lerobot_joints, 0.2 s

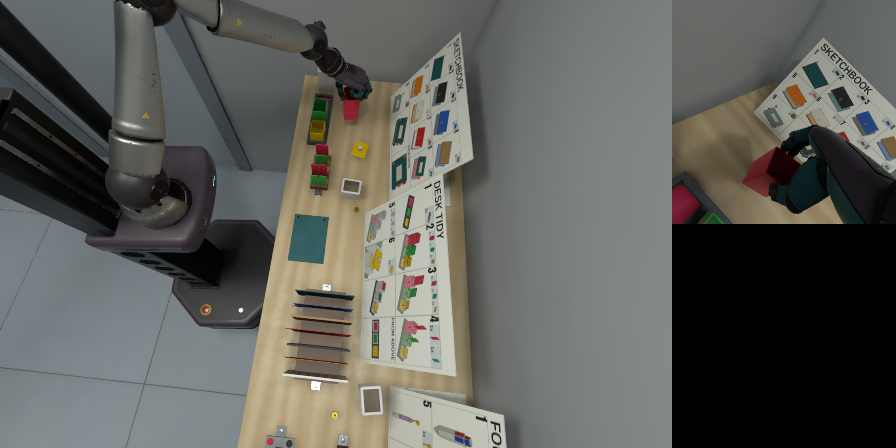R joints -69 47 -37 85 9 24 34, 533 397 132, -1 2 -100, 99 14 -1, 38, tips 15 21 124, 24 74 125, 6 74 125, -10 40 59, -21 40 53. Torso joints 671. Base. Camera 481 -316 881, 1 36 -93, 100 1 1
{"j1.pos": -68.9, "j2.pos": 46.9, "j3.pos": -36.8, "j4.pos": 85.3, "j5.pos": 9.0, "j6.pos": 23.9, "j7.pos": 34.0, "grip.pos": 40, "thumb_x.pos": 15.2, "thumb_y.pos": 21.1, "thumb_z.pos": 124.3, "index_x.pos": 23.8, "index_y.pos": 74.2, "index_z.pos": 125.2, "middle_x.pos": 6.4, "middle_y.pos": 74.2, "middle_z.pos": 125.3, "ring_x.pos": -9.7, "ring_y.pos": 40.4, "ring_z.pos": 58.8, "little_x.pos": -21.2, "little_y.pos": 39.8, "little_z.pos": 53.5, "t1.pos": 671.4, "forward.pos": 0.0, "left.pos": 0.0, "turn_left.pos": 0.0}

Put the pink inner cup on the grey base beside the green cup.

{"j1.pos": -79.2, "j2.pos": 45.7, "j3.pos": -44.3, "j4.pos": 82.0, "j5.pos": 8.4, "j6.pos": 35.8, "j7.pos": 45.4, "grip.pos": 24, "thumb_x.pos": 16.2, "thumb_y.pos": 39.1, "thumb_z.pos": 120.3, "index_x.pos": 22.8, "index_y.pos": 65.3, "index_z.pos": 123.2, "middle_x.pos": 6.4, "middle_y.pos": 64.2, "middle_z.pos": 122.3, "ring_x.pos": -9.8, "ring_y.pos": 41.3, "ring_z.pos": 57.5, "little_x.pos": -21.2, "little_y.pos": 40.8, "little_z.pos": 51.5, "t1.pos": 671.4, "forward.pos": -0.1, "left.pos": 0.1, "turn_left.pos": 0.0}
